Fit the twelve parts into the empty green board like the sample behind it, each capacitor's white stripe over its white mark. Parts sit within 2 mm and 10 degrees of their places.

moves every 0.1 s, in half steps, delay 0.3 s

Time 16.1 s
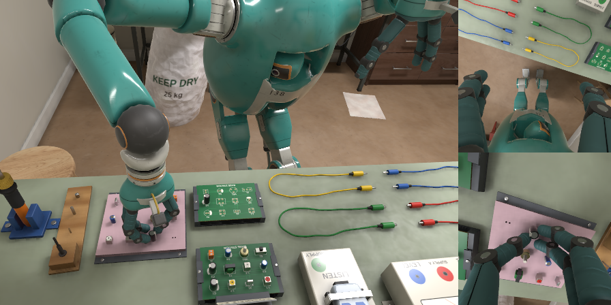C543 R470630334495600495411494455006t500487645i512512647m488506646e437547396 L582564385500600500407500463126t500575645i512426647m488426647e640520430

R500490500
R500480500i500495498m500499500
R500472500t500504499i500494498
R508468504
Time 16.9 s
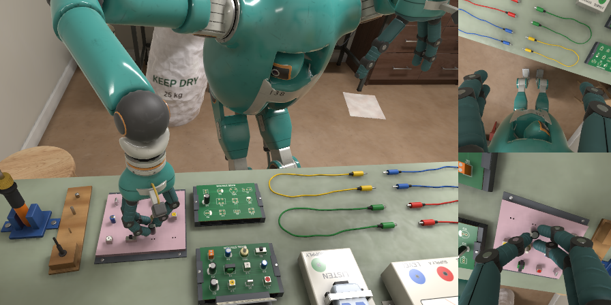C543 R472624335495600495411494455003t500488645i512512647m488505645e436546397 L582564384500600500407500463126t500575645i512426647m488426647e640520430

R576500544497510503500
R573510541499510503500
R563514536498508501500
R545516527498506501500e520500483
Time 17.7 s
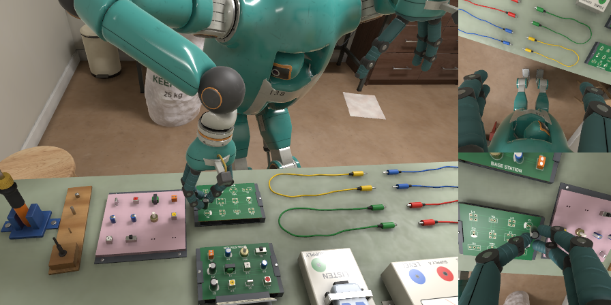C543 R495622348491599492407489465002t500488645i512512647m488504644e442543393 L582564385500600500407500463126t500575645i512426647m488426647e640520430

R500510500
R500508500
R500504500
hold
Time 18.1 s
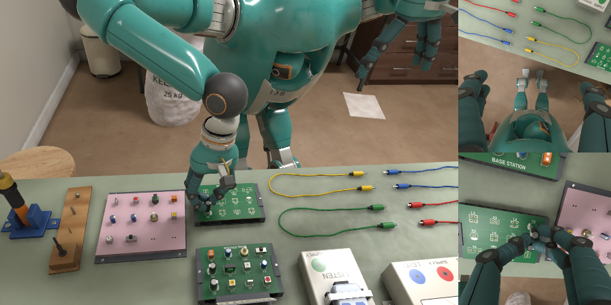C543 R497624349491599492407488466002t500488645i512512647m488504644e444543392 L582564385500600500407500463126t500575645i512426647m488426647e640519430

hold
R500502500
R500502500500498500500
R500504500
R500504500
R500504500
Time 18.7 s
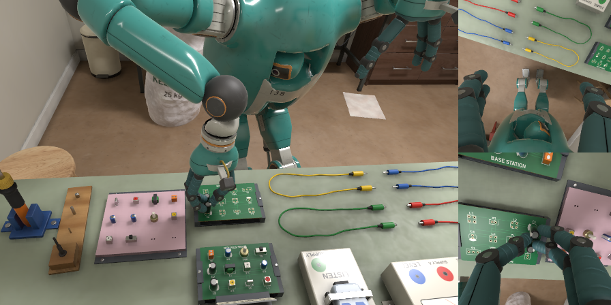C543 R497626349491599492407489466002t500488645i512512647m488504644e444543391 L582564385500600500407500463126t500575645i512426647m488426647e640519430

R500504500
R500504500
R500504500
R500504500
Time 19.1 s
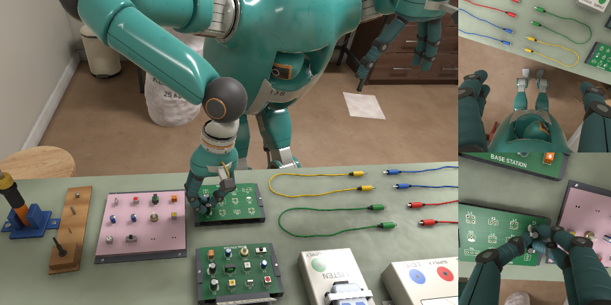C543 R497626349491599492407489465002t500488645i512512647m488504644e444543391 L582564384500600500407500463126t500575645i512426647m488426647e640519430

R500504500
hold
R498502501
hold
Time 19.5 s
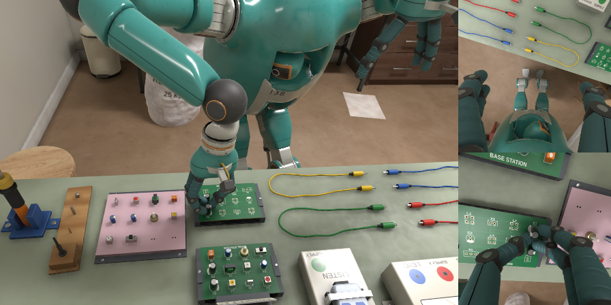C543 R497627349491599492407489465002t500488645i512512647m488504644e444543391 L582564385500600500407500463126t500575645i512426647m488426647e640519430

hold
hold
R500500500500488500500t500502499i500497499
R500500500500480500500t500499500i500499500
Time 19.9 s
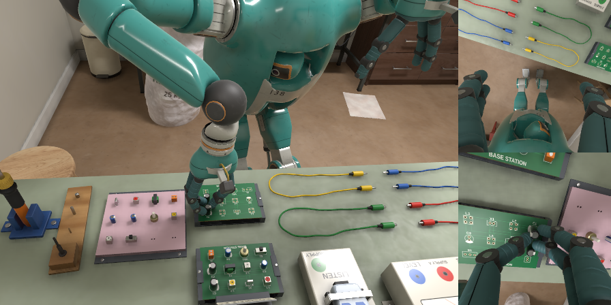C543 R497628349491599492407489465002t500489645i512512647m488504644e444544391 L582564385500600500407500463126t500575645i512426647m488426647e640519430

R499500498500484500500t500498500i500502500m500502500
Rt500497500i500503500m500503500
Rt500496500i500504500m500505500
Ri500504500
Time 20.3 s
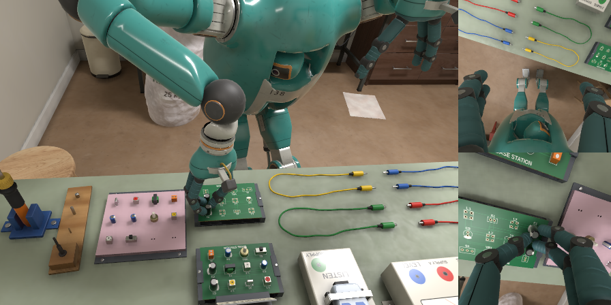C543 R497628349492599491410489457003t500488645i512512647m488504644e444544391 L582564385500600500407500463126t500575645i512426647m488426647e640519430

R500496500i500501500m500507501
R500492500m500507502
R498486501m500506502
R494482502500504500500m500504501
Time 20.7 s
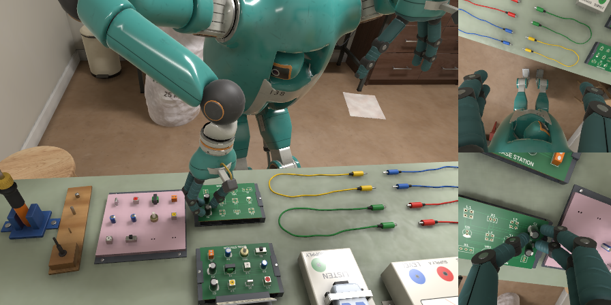C543 R497628348492599491411489456011t500484645i512516647m488508644e444544391 L582564384500600500407500463126t500575645i512426647m488426647e640519430

R479478507501518497500
R458480512501534497500
R429488520501556496500
R408500527503572495500
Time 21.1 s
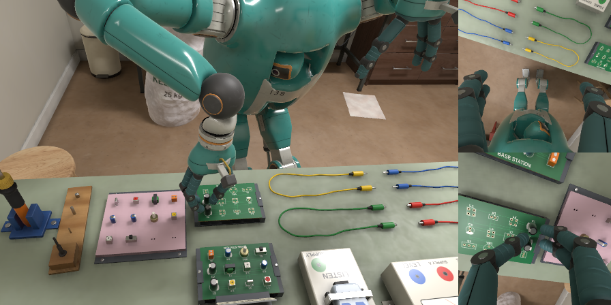C543 R496624349492599491410489458015t500483645i512516647m488515646e443543392 L582564384500600500407500463126t500575645i512426647m488426647e640519430

R406510527504574494500
R419518523503566497500
R446522514502544499500
R471524508503522501500
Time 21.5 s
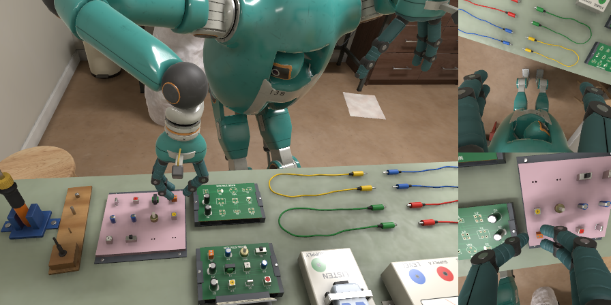C543 R480623354493600496400493501015t500483645i512516647m488515646e432547402 L582564385500600500407500463126t500575645i512426647m488426647e640519430

R491522503500508500500
R498518501
R500514500500500500500
R500512500
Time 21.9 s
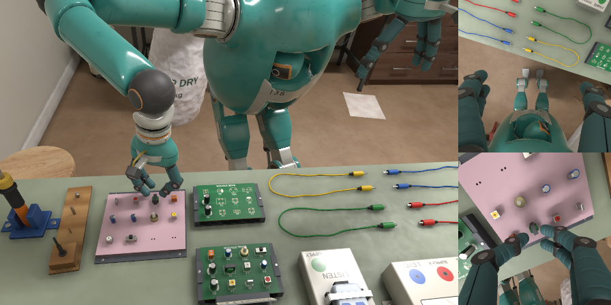C543 R470628357493600500404494529015t500483645i512516647m488516646e425552409 L582564385500600500407500463126t500575645i512426647m488426647e640519430

R500508500
R500504500
R500502500
hold
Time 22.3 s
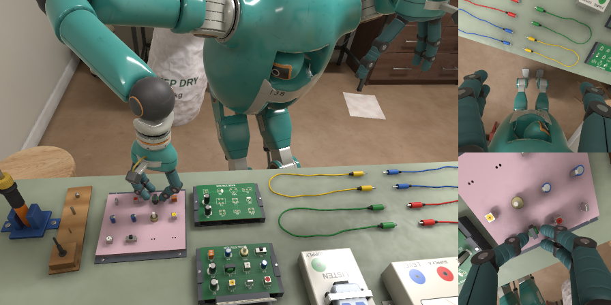C543 R469631357494600500405494529015t500483645i512516647m488516646e425552409 L582564384500600500407500463126t500575645i512426647m488426647e640519430

hold
Rt500504500i500495499m500497500
Rt500505500i500494499m500496500
R502502499t500505500i500494500m500496500
Rt500499500i500500501m500496500
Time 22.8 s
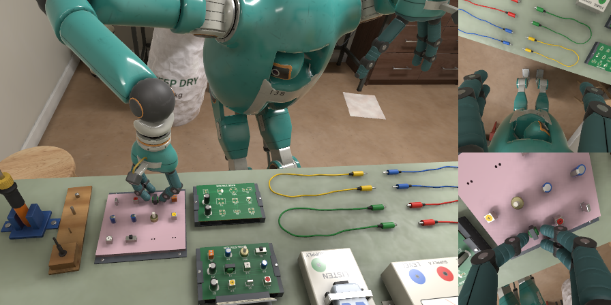C543 R469631357494600500404494529015t500483645i512516647m488516646e425551409 L582564384500600500407500463126t500575645i512426647m488426647e640519430

R500500500t500499500i500501500m500496501
Ri500500499m500496500
Rm500495500
Rt500502499i500497499m500499499
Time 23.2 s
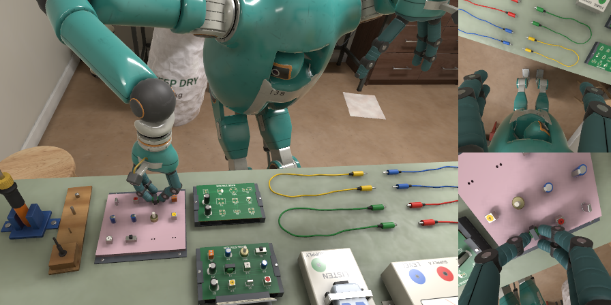C543 R470631357494600500404494529009t500486646i512513648m488511646e425551408 L582564385500600500407500463126t500575645i512426647m488426647e640519430

Rt500505498i500495498m500498498
Rt500506497i500494498m500498498
Rt500505498m500498499
R500494500
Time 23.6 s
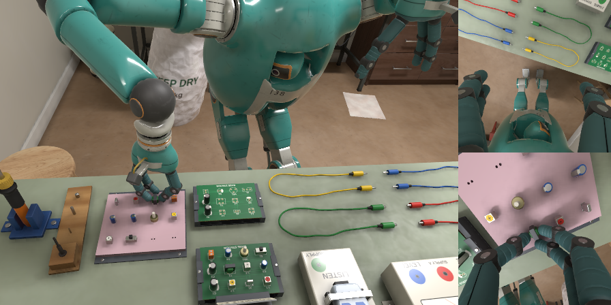C543 R470631357494600500404494529007t500486645i512513647m488507646e425551408 L582564385500600500407500463126t500575645i512426647m488426647e640519430

R500486500
R500476500
R502468499500504500500
R512464498500514500500
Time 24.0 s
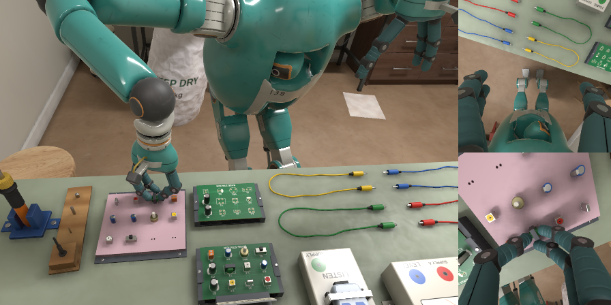C543 R470630357493600500404494529004t500488645i512512647m488505645e425551409 L582564384500600500407500463126t500575645i512426647m488426647e640519430

R523466499500528500500
R539472496502550499500
R551480496501570497500
R561490494501582497500
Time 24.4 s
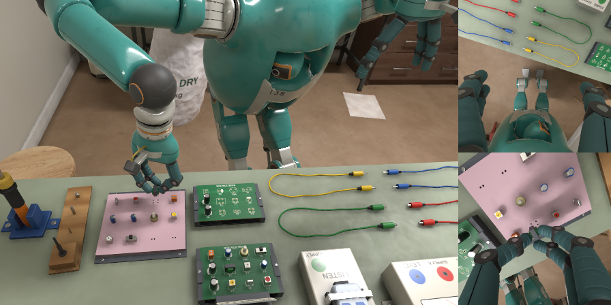C543 R471624357494600500407494536004t500488645i512512647m488505645e425552409 L582564385500600500407500463126t500575645i512426647m488426647e640519430

R566498495502586499500
R566502495504588501500
R566502495504590501500e544486460
R566504495503590503500
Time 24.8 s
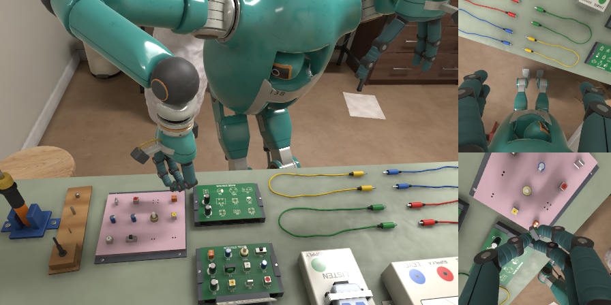C543 R483620356496600504437494578004t500488645i512512647m488505645e430548403 L582564385500600500407500463126t500575645i512426647m488426647e640519430

R562508496505586503500
R555510494503574503500
R543514496503560503500
R527514497503538501500
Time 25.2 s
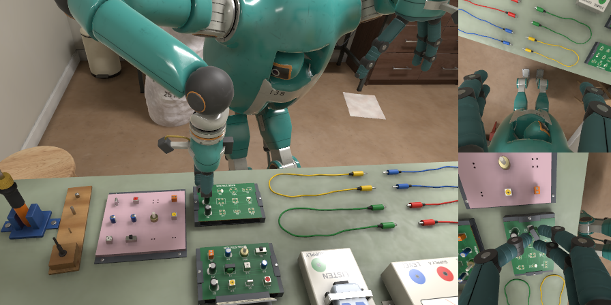C543 R495620355498600509490491599004t500488645i512512647m488505645e441544394 L582564384500600500407500463126t500575645i512426647m488426647e640519430

R515514499502520499500
R504514501
R500514500500502500500
R500510500
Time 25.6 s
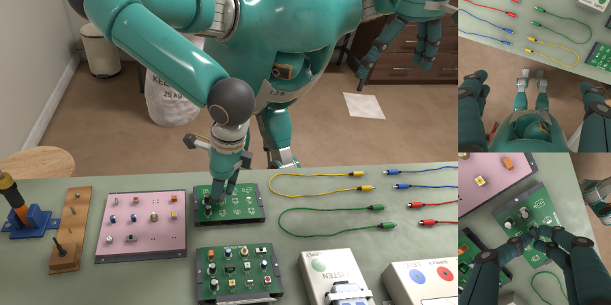C543 R505623354501599512535488593004t500488645i512512647m488505645e448542389 L582564384500600500407500463126t500575645i512426647m488426647e640519430

R500508500
hold
R500502500
hold
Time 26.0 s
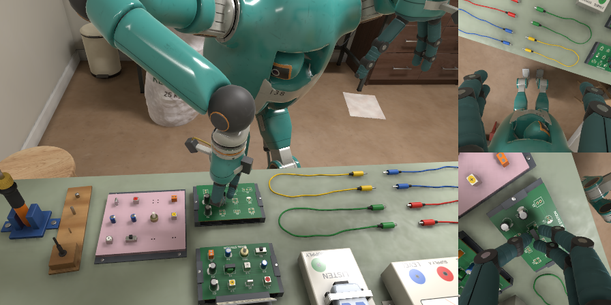C543 R505626354501599513537488592004t500488645i512512647m488505645e449542388 L582564384500600500407500463126t500575645i512426647m488426647e640519430

Rt500503500i500493498
hold
hold
R500502500
R500504500500498500500t500505498m500499500
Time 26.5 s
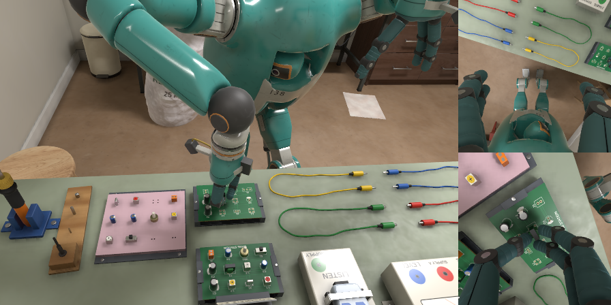C543 R505626354501599513537488592004t500488645i512512647m488505645e450542388 L582564384500600500407500463126t500575645i512426647m488426647e640519430

R500506500500494500500
hold
R500504500
R500504500
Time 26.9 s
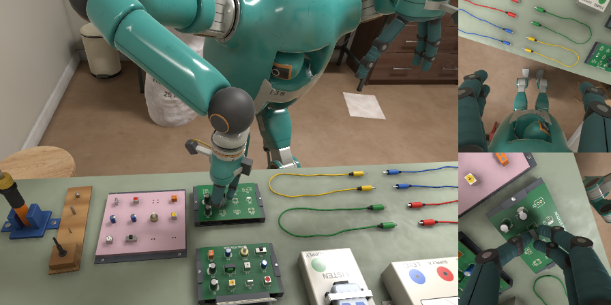C543 R505627354501599513536488592004t500487646i512512647m488505645e450542388 L582564385500600500407500463126t500575645i512426647m488426647e640519430

R500504500
R500504500
R500504500
R500504500
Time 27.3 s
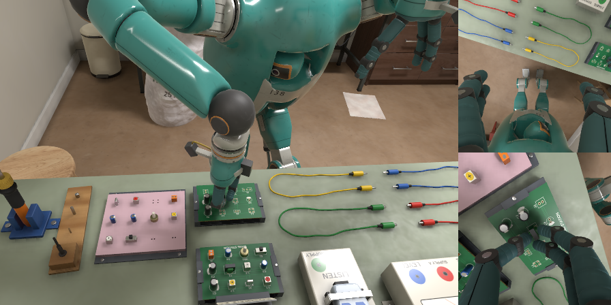C543 R505628354501599512535488593003t500487645i512512647m488504645e450542387 L582564385500600500407500463126t500575645i512426647m488426647e640519430

R500504500
hold
R500500500
hold
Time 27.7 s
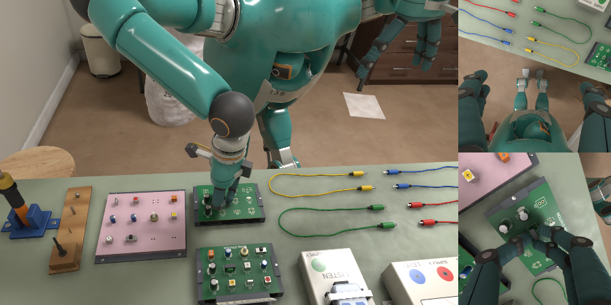C543 R505628354501599513535488593003t500487645i512512647m488504645e450542387 L582564385500600500407500463126t500575645i512426647m488426647e640519430

hold
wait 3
R501500502500494500500t500503499i500495498
R501500502500488500500t500501499i500498499
R500500500500490500500t500499500i500501500m500501500
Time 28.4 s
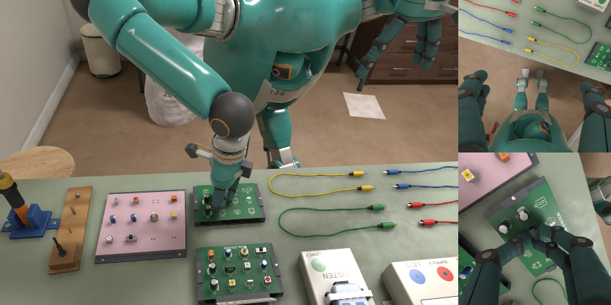C543 R505629354501599512535488593003t500488645i512512647m488504645e450542387 L582564385500600500407500463126t500575645i512426647m488426647e640519430

Rt500498500i500502500m500503500
Rt500497500i500503500m500504500
Rt500496500i500504500m500504500
R500496500t500496500i500502500m500503500
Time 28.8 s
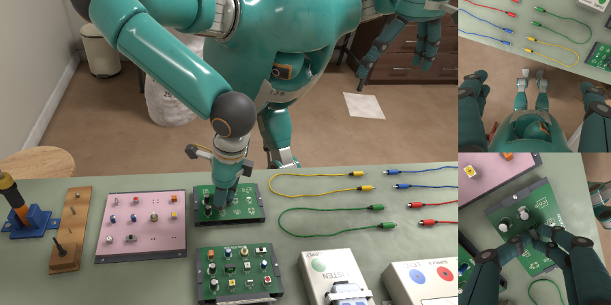C543 R505629354500599512529488595005t500487645i512513647m488504645e451542387 L582564385500600500407500463126t500575645i512426647m488426647e640519430

R500490500
R498484501t500499500m500505501
R496480499t500501500m500506501
R482476491500502494500
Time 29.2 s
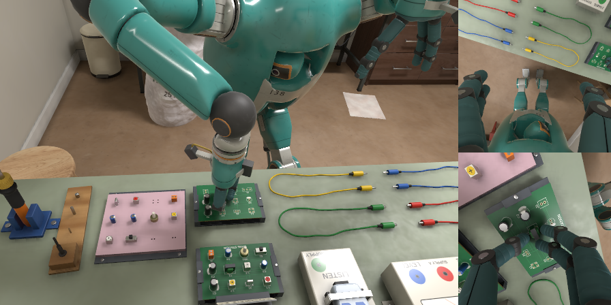C543 R505628354500599512529488595012t500483645i512517647m488508645e451542387 L582564385500600500407500463126t500575645i512426647m488426647e640519430

R463478483499502490500m500504501
R434486473498504482500
R415496467499506477500
R415508465499506477500
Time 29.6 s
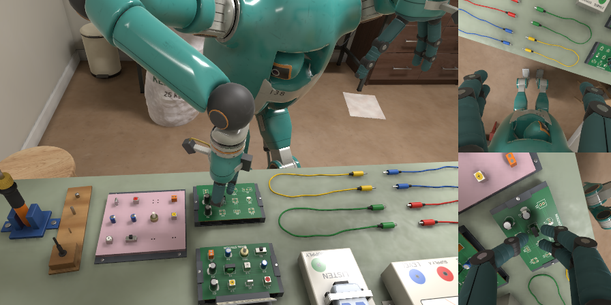C543 R505625354501599512529488595015t500483645i512517647m488513645e448542389 L582564385500600500407500463126t500575645i512426647m488426647e640519430

R427518470497506480500
R451522480497504486500
R473524490498502494500
R491520497
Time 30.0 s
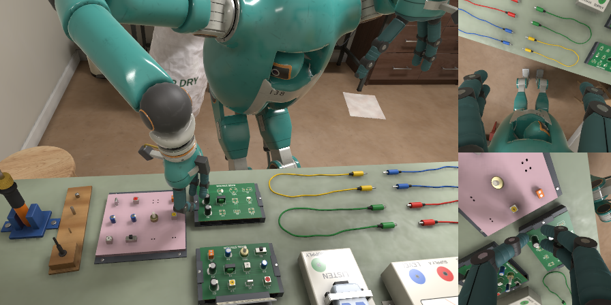C543 R488623347517598511530484594016t500483645i512517647m488515646e436546397 L582564385500600500407500463126t500575645i512426647m488426647e640519430

R498518501500500500500
R500516500
R500512500
R502508499
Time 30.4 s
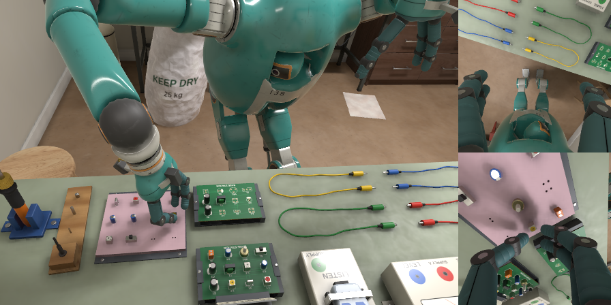C543 R481628344524597509531483593016t500483645i512517647m488516646e433548400 L582564385500600500407500463126t500575645i512426647m488426647e640519430

hold
hold
hold
Rt500504500i500494499m500496500
